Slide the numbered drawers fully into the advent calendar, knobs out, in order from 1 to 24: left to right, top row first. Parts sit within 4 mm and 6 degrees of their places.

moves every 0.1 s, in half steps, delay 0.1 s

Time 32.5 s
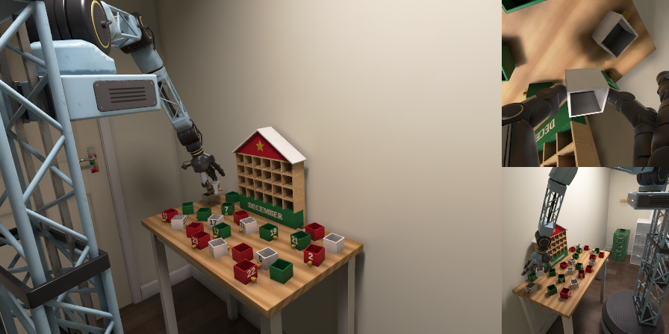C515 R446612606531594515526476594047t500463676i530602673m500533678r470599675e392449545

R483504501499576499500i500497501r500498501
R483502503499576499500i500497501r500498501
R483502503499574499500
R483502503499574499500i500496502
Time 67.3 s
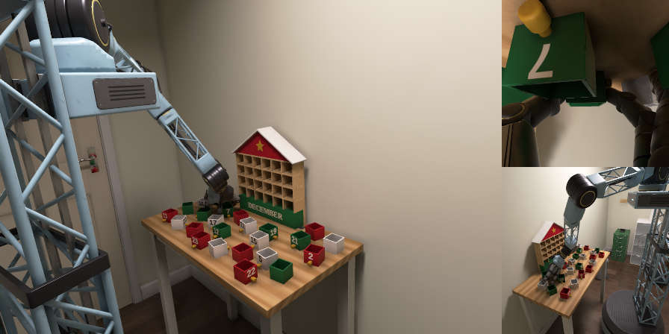C515 R461632594501569573400495507050t500463676i530595676m500536678r470595676e396488544

Rm500501500
Rt500499500m500501500
Rt500499500m500501499
Rt500498500m500501500
Rt500494500i500502499m500505500r500502499
Ri500515492m500505500r500515492
Ri500517491m500504500r500517491
Ri500516490r500517490
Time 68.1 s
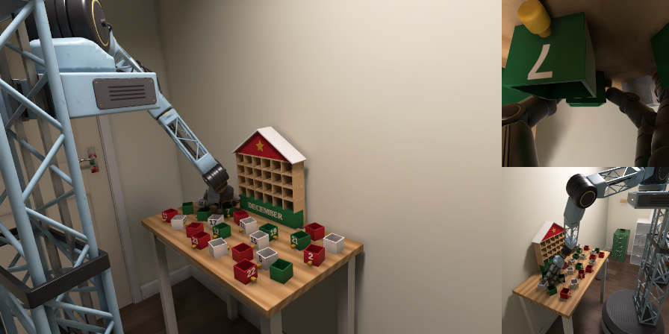C515 R461632594501569573400495507060t500458676i530606671m500541678r470606671e396488544

Ri500513490r500515489
Ri500511492r500513490
Ri500511491r500510492
hold
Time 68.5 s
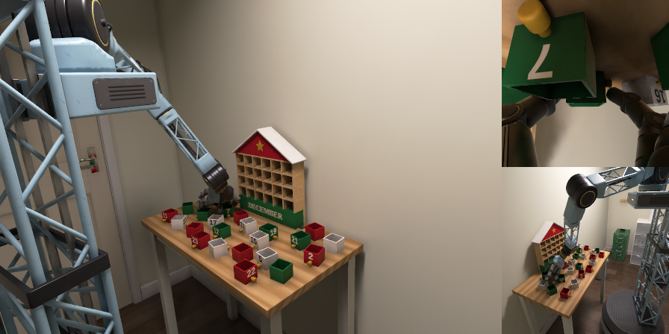C515 R461632594501569573400495507061t500457676i530621660m500541678r470622659e396488544

hold
R500472500t500501500m500499500
R500444500499502501500r500501499
R497428503499514501500e471428508
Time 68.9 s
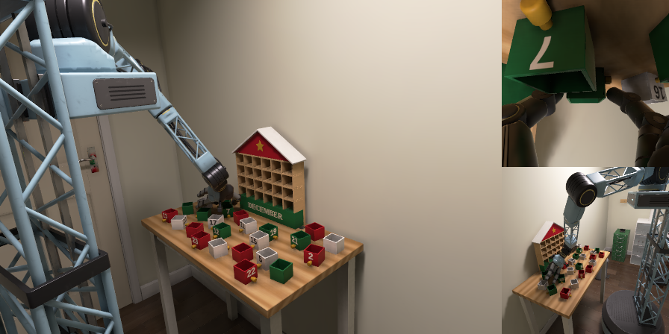C515 R461627594502569573400495507060t500457676i530624657m500541678r470624657e395483545

R492434503497528503500
R485454508495548506500
R482474511493562507500
R479490511493570510500
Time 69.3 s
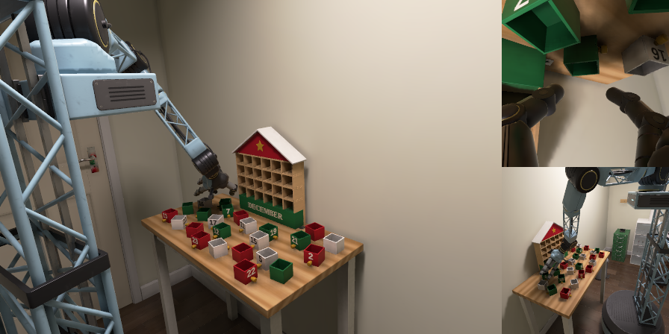C515 R459617595520571567407492536060t500457676i530624657m500540678r470625657e387468545

R478494509495572512500
R481496509495572512500
R478498509495572512500
R479498511498572511500
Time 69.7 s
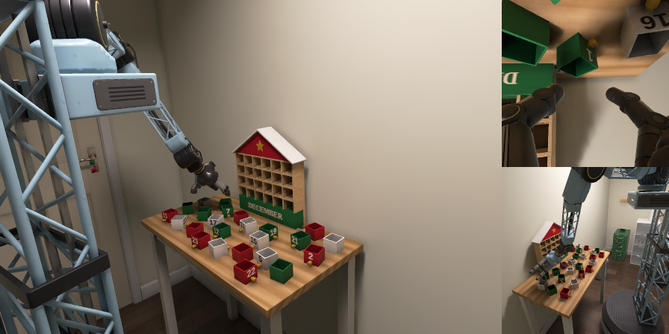C515 R456616597543575549437486577059t500458676i530624657m500540678r470625657e375462542

R479498511499572510500
R481498509499568510500
R479498511502564510500
R483498509502554507500
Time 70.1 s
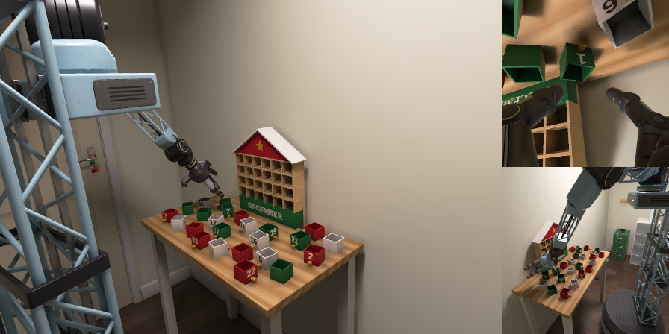C515 R453615598555579525481482597059t500458676i530624657m500540678r470625657e356472535

R486498506502540504500
R493498505501522501500
R499500501
R501502499500502500500
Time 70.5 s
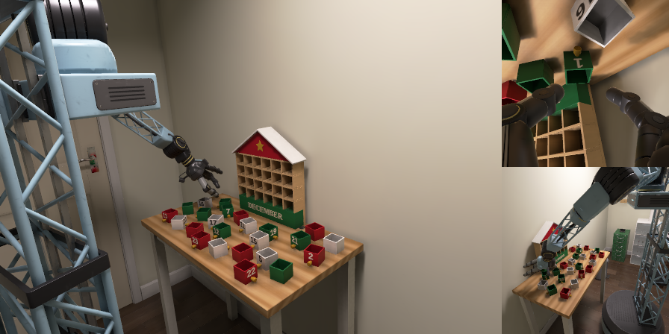C515 R451615599557580516500481598059t500458676i530624657m500540678r470625657e349481531

hold
hold
hold
Re504494504
Re513482509
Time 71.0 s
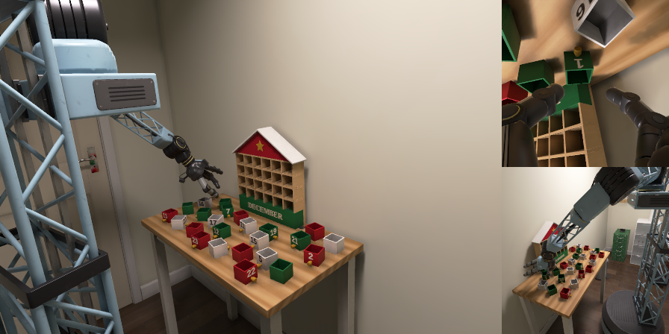C515 R451615599557580515501481598059t500458676i530624657m500540678r470625657e349481531

Re515480511
Re519476512
R500498500e519478512
Re517480511
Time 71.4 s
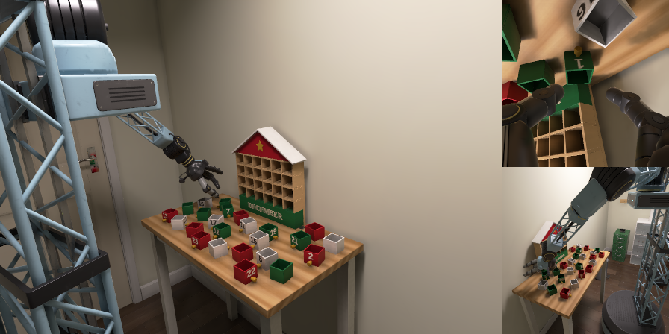C515 R451615599557580515501481598059t500458676i530624657m500540678r470625657e353476533

Re510488507
R501500501e516486509
R511512500e517502508
R524524500e523518508
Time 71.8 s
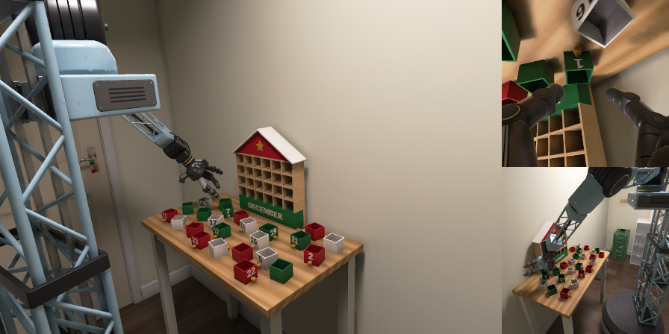C515 R452616600557581516501481598059t500458676i530624657m500540678r470625657e356474535

R525540496e526534508
R517540499e519538504
R510544498e514540499
R504542498e508540497
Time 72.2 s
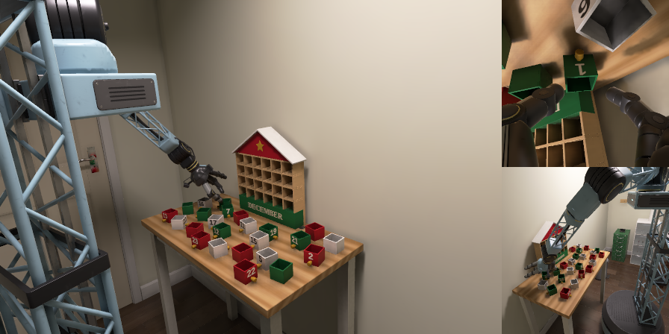C515 R456624599557581515501481598059t500458676i530624657m500540678r470625657e360482536

R500540500e507536495
R500538497e503538494
R500522500e501524496
R500510500e501510499
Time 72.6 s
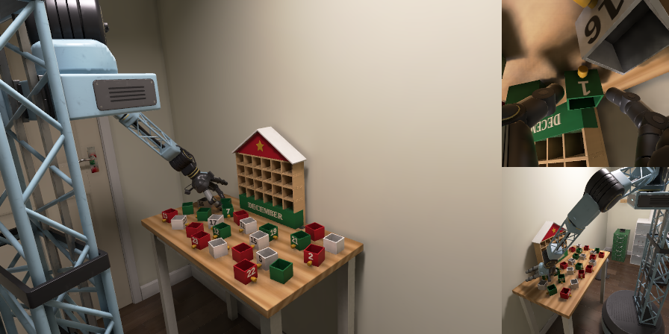C515 R456632599557581515501481598059t500458676i530624657m500540678r470625657e361490535

Re504494501
hold
hold
Rt500501500
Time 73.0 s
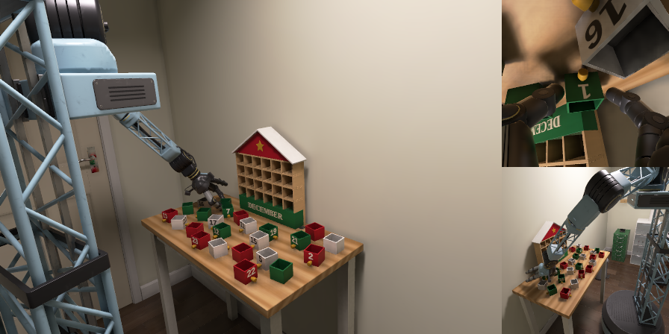C515 R456632599557581515501481598059t500458676i530624657m500540678r470625657e361489535

Rt500504500m500496500
Rt500505500m500495500
Rt500505500
Rt500505500m500495500
Rt500505500m500495500
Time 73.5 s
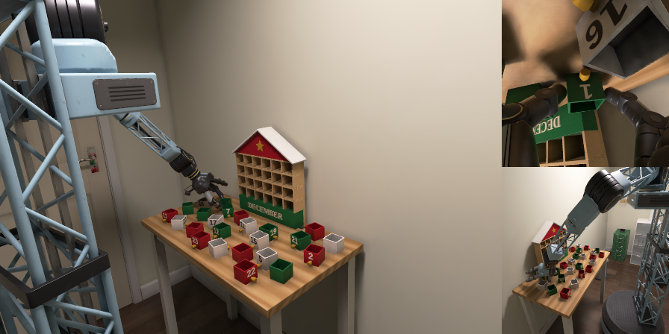C515 R456632599557581515501481598050t500463676i530624657m500535678r470625657e361489535

Rt500502500i500499502m500496500r500498502
Rt500502499i500494505m500496499r500495504
Rt500504499i500493506m500495499r500494505
Rr500493506
Rr500494505
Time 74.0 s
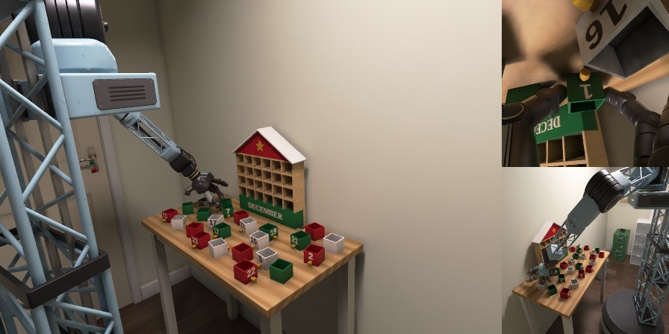C515 R456632599557581515501481598048t500463676i530616665m500535678r470620661e361489535

Ri500502498r500494505
Rr500494504
R501498499m500494499
R501474499t500508498i500504497m500488497r500496502
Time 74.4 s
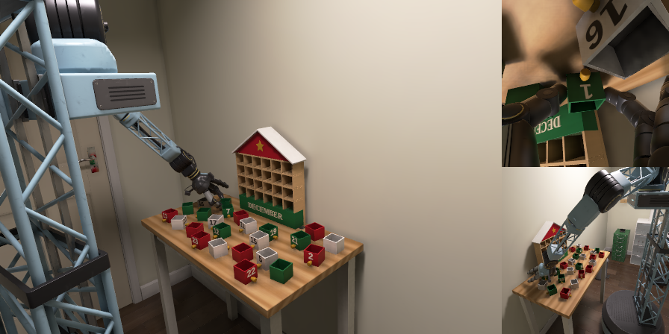C515 R456632599557581515501481598048t500463676i530612668m500535678r470613666e361489535

R500444500t500512497i500503498m500482495r500494504
R500416500501498499500t500514497i500500499m500480495r500492505
R503406494500494497500i500498501m500481495r500492505
R508400480498478496500i500497502r500492505
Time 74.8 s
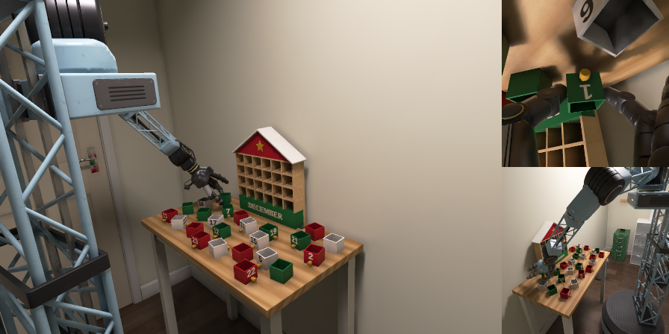C515 R456619599557580517499480598046t500464676i530612668m500533677r470606671e359475536

R514400458498460493500i500492505r500492504
R519406444500446492500
R520416440501440490500
R522424441502440489500i500495503r500497501
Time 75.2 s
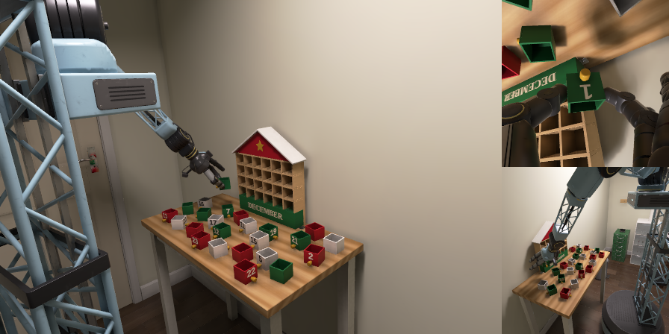C515 R459599591554578533469481593046t500464676i530604672m500533677r470597675e360450537

R523426440502440489500
R525426441504440490500e527460503
R533430449505442491500e537476510
R540438460505446494500e553492516
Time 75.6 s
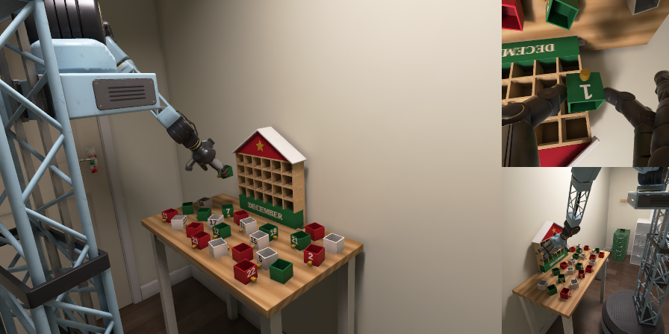C515 R462584579540573555431484571046t500464676i530601674m500533677r470595676e366441537

R543456488504462496500e554498518
R543482515e544506514
R531498523
hold
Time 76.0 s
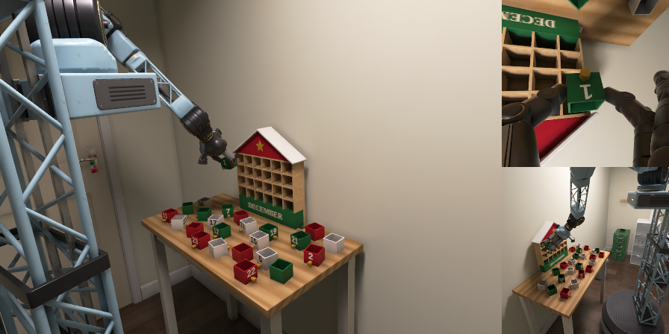C515 R470576578529571564417484554046t500464676i530600674m500533677r470595676e374441540

R503498503
hold
hold
hold
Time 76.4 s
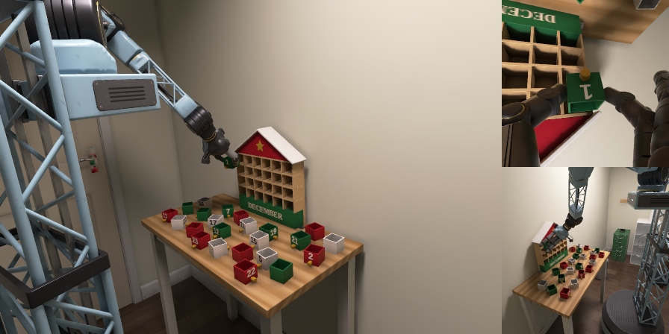C515 R471576579529571564417484554046t500464676i530600674m500533677r470595676e374441540

R500500500
R500500500
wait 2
R500500500
hold
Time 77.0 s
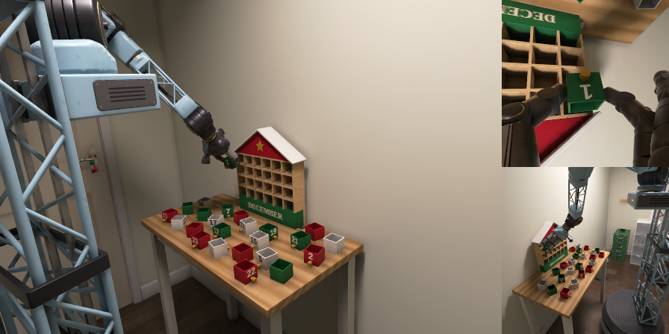C515 R471577579529571564417484554046t500464676i530600674m500533677r470595676e374441540

R501500501
R504498504
R509498505
R510498507
R510498507500500497500
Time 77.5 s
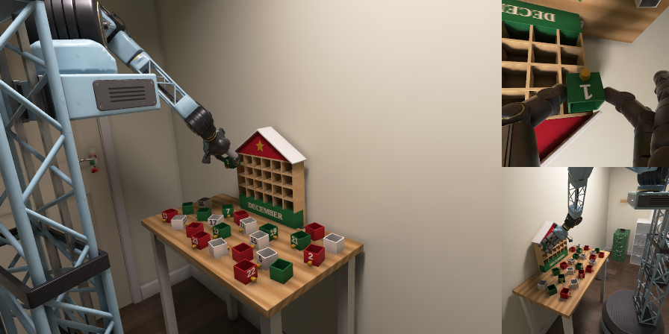C515 R472576580529571564417484554046t500464676i530600674m500533677r470595676e376441540

R509498505
R509500505
R512502505500502500500
R512502505
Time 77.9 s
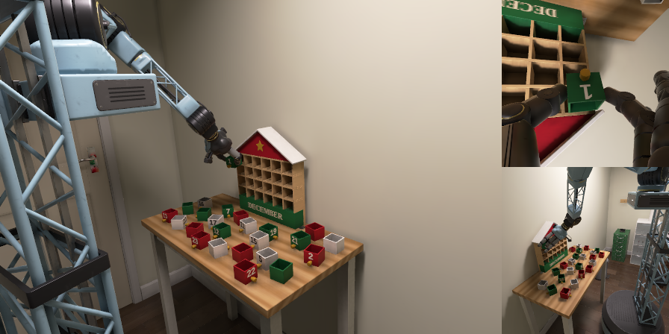C515 R474576581530570564417486554046t500464676i530600674m500533677r470595676e376441541

R510502504499500501500
R509500505496502504500
R507496507493506507500
R506494511492510509500
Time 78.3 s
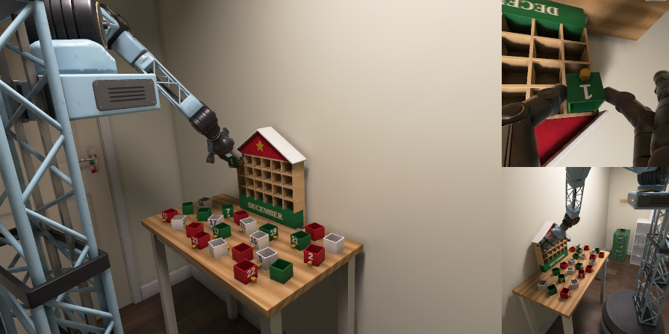C515 R476577582530572563419485556046t500464676i530600674m500533677r470595676e380438541

R505492510492510509500
R506494511493510507500
R507494510493508507500
R506494511495508506500
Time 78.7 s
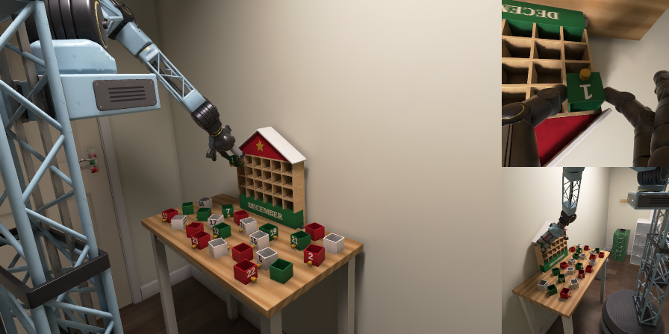C515 R477576584530577557424483562046t500464676i530600674m500533677r470595676e386431540

R507494510
R506498508499504501500
R509498508
R509498508
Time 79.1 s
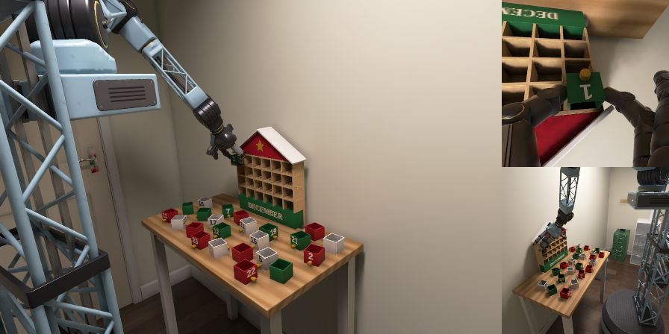C515 R478575586530579554426483565046t500464676i530600674m500533677r470595676e389428540

hold
R501500501
hold
hold
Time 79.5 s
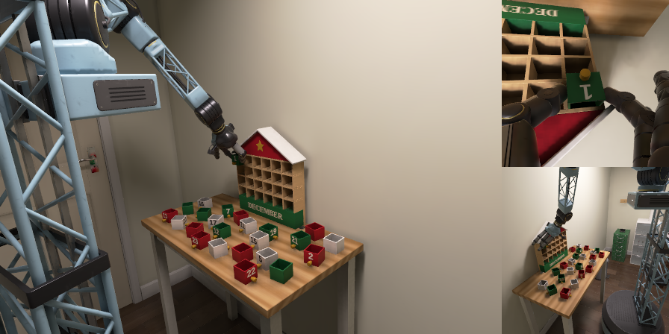C515 R479575587530579554426483566046t500464676i530600674m500533677r470595676e389428540

Rt500509498m500487497
Rt500503499m500496499
Rt500499500m500501500
hold
Rt500499500
Rt500499500m500501500
Rt500497500m500503500
Rt500494500i500509495m500506500r500511494
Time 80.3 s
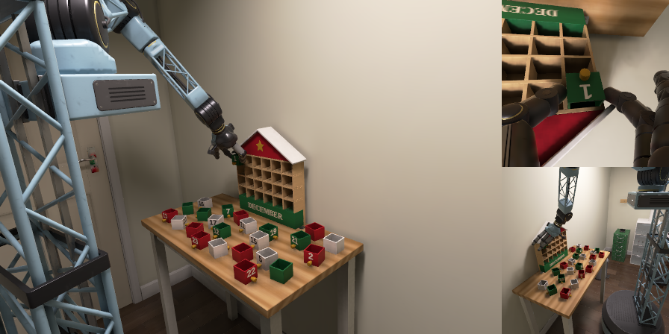C515 R479575587530579554426483565051t500461676i530600674m500536678r470595676e389428540

Rt500495500i500514491r500520489
Rt500497500i500517488r500520489
R497498497r500515490
R484496485i500509493r500512491
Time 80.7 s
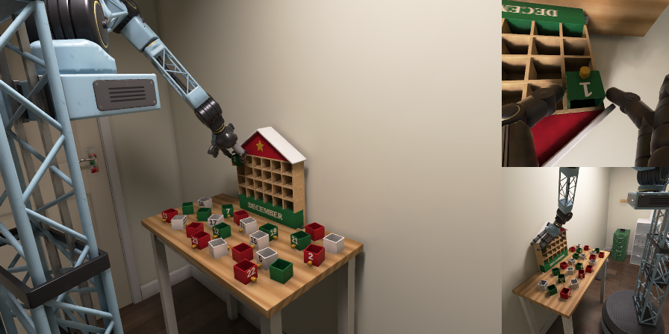C515 R479575587530579554426483565060t500457676i530614666m500540678r470615665e389428540

R468494476501498501500r500509493
R457494476504496501500r500506495
R454494490i500505496r500502498e456502492
R457496514i500505496
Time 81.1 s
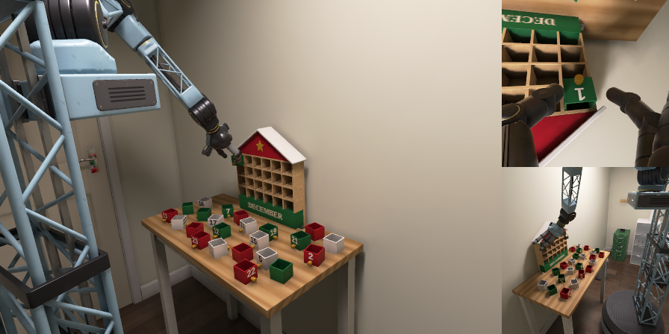C515 R471574583528578556425481564060t500457676i530620662m500541678r470622659e382427539

R462496535500498500500i500505495r500503497
R485496540
R506496535i500503497r500504496
R520496529i500503497
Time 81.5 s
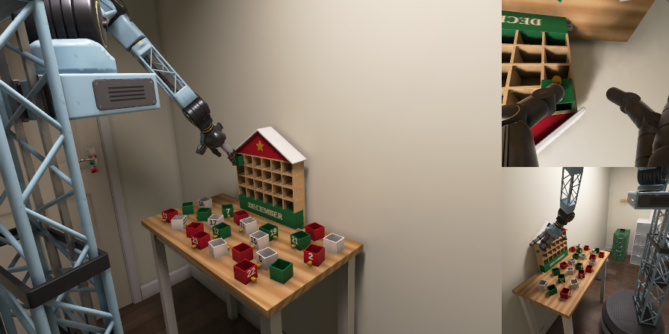C515 R467573590528578556425481563060t500457676i530620661m500541678r470622660e380426538

R523496522i500503497r500504496
R525496520i500503497
R525496517i500503497
R516498512i500503497
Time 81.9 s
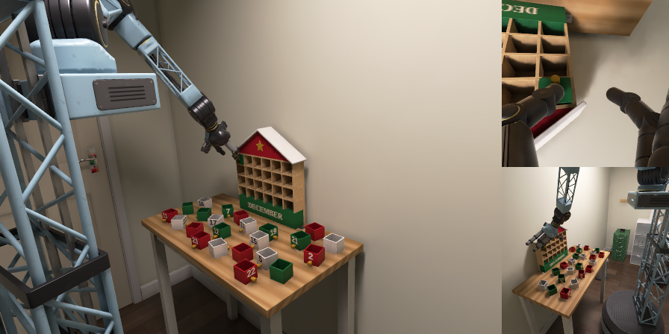C515 R472573595528578556425481563060t500457676i530619662m500541678r470622660e386426539

hold
Ri500506495
hold
R499498499i500508493
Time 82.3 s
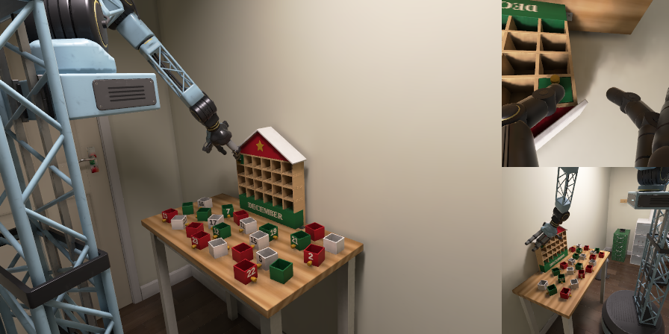C515 R472573595528578556425481564059t500458676i530621660m500541678r470622660e386425539

R477498481i500503497
R452500458500500500500t500498501
R428502439494508503500t500499500e433486479
R418504430489518506500
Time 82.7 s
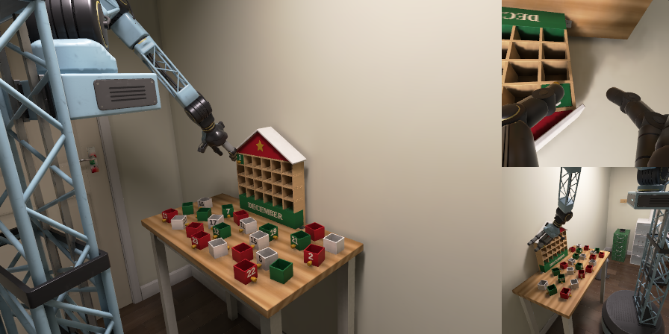C515 R464573588528579554427481565061t500457676i530624657m500541678r470622660e378424537

R411508423483528512500
R408510417479534516500
R403512413477538522500
R400512410477538525500
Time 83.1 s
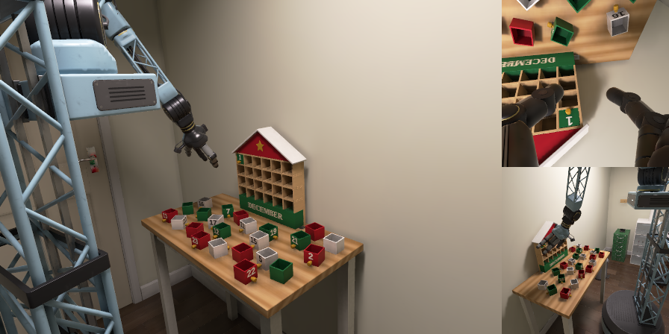C515 R445575571530588538445483582061t500457676i530624657m500541678r470622660e372412530

R400512410478540526500
R400512410480540528500
R402514409483540530500
R403514410484540532500
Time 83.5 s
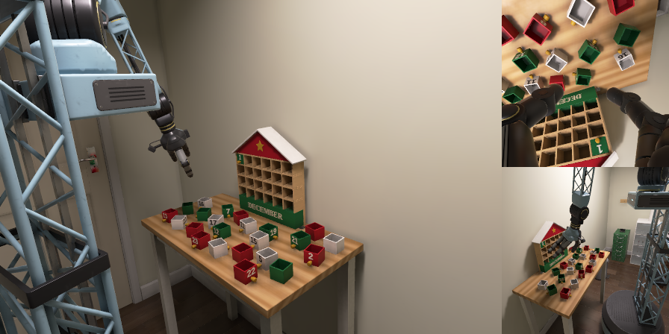C515 R425578552521596520473486595061t500457676i530624657m500541678r470622660e380400526

R405512409487540532500
R408512414490538532500
R424510429494532527500
R446508450495524520500
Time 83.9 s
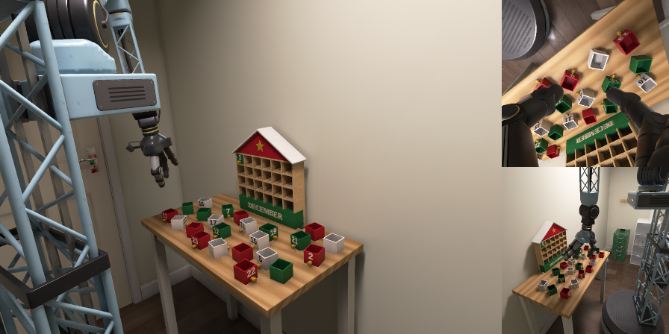C515 R406580535506599510501489599061t500457676i530624657m500541678r470622660e392396526

R471504473496514513500
hold
hold
R507502498499498501500
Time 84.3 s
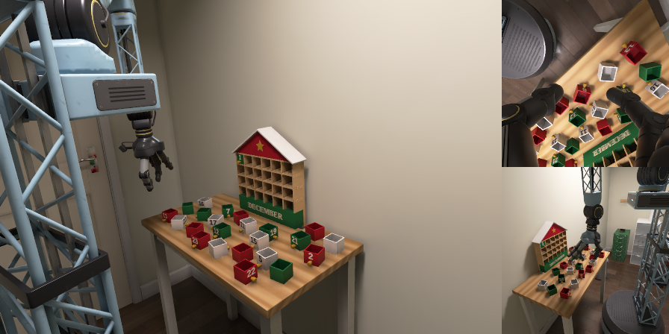C515 R402581531501600509508491599061t500457676i530624657m500541678r470622660e396396527

R528506485499490499500
R555514470500482494500
R585522456501474493500e511530521
R604526446501470490500e514542526
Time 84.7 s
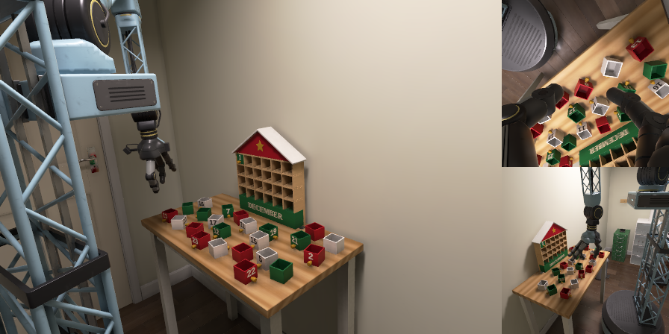C515 R412584526503600509496491600061t500457676i530624657m500541678r470622660e399400529

R614528442501466487500
R615528440504466487500
R615528438504466487500
R615530438504466487500
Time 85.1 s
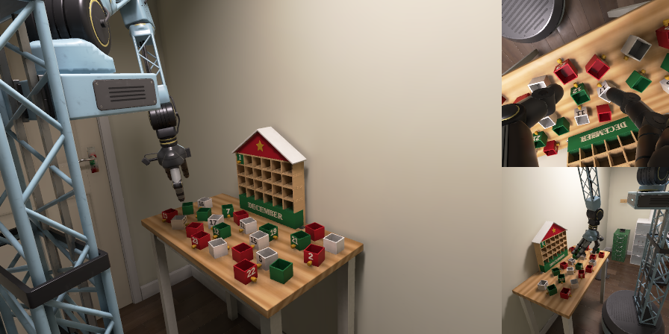C515 R436589514508599512471491595061t500457676i530624657m500541678r470622660e404412536

R617530439504464487500
R615530440505466488500
R612528441505466488500e545606531
R608528442505468488500e548612525
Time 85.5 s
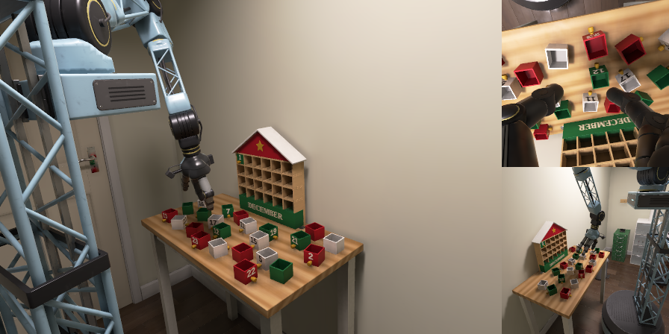C515 R459595502512598518447491585061t500457676i530624657m500541678r470622660e414432543

R589522451505474491500e547596517
R567516463505482494500e540574510
R537508480504490496500e523540505
Re507516501
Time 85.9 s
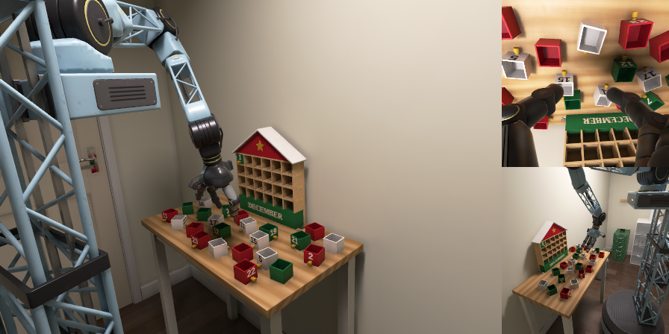C515 R474599494513597523435491575061t500457676i530624657m500541678r470622660e422447545

R500500500500500497500
hold
R504502498
R525506491500498500500
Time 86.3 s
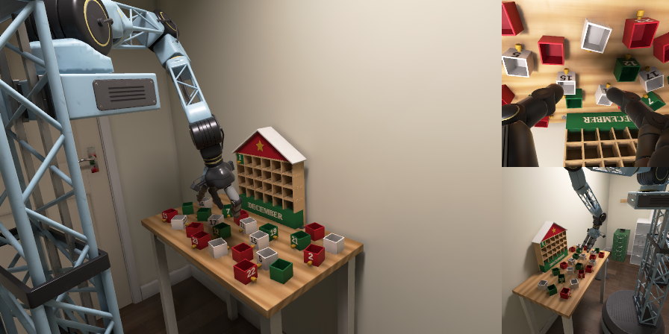C515 R474599494514596523435492575061t500457676i530624657m500541678r470622660e422447545

R552512480501496501500
R580518470501492501500
R600524462501490501500
R609526459501490501500e607554476
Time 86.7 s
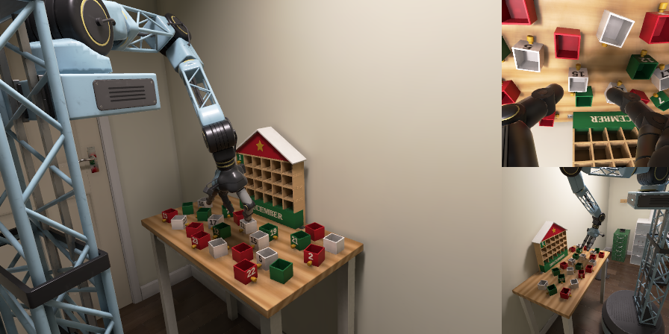C515 R489602489512596524431491572061t500457676i530624657m500541678r470622660e438454543

R610526458503490503500e606554470
R610524458503490500500
R610526458503490500500
R612524459503490500500
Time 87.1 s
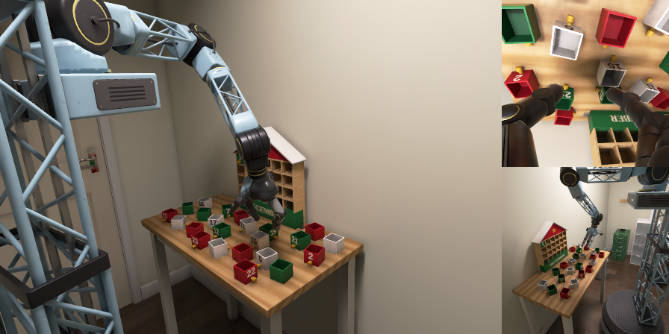C515 R511608480509596526426489566061t500457676i530624657m500541678r470622660e459464536

R612526459501490501500e592544451
R609524459501490501500e580548452
R600524462501492501500
R581518469501494499500
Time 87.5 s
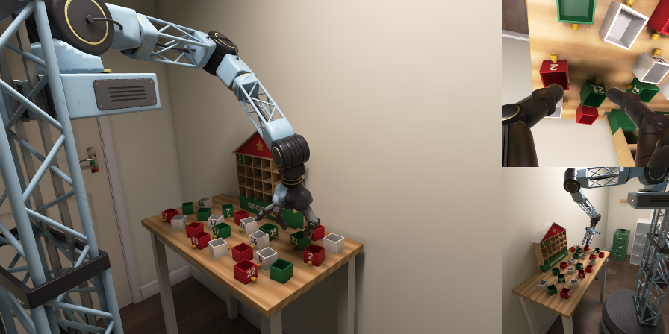C515 R533613472505596528422486561061t500457676i530624657m500541678r470622660e477473526

R560512476501496499500
R532506489
hold
hold
